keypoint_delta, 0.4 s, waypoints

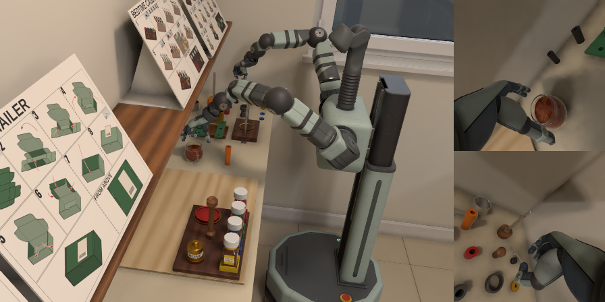R 108 826 2077, 0 100 0, -60 0 80, 13, tips 14 22 90, 14 57 91, 5 37 62, -8 34 55. L -68 885 1590, 0 100 -1, 99 0 -14, 81, tips 13 9 104, 20 -88 105, 5 -88 105, -9 -34 55. Base. Camera 977, 3 51 86, 100 -6 0

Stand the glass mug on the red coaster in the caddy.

R501500500497500504502500496t500500500i500500500m500500500r500500500 L494506505500500502499499501t500499500i500500500m500501500r500500500 B500500500
